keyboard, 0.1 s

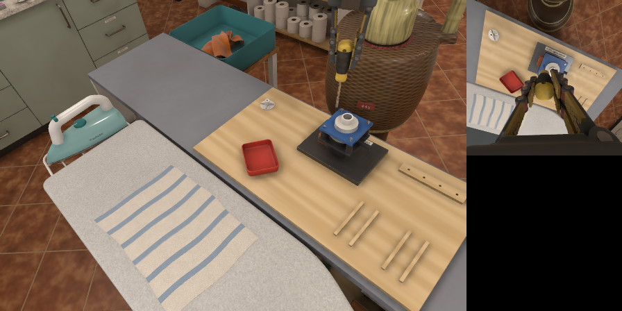R 202 443 664, 1 100 0, 94 0 -35, 30. Camera 747, -9 75 66, 99 12 0

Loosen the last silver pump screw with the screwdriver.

> a3 s4 e12 x9
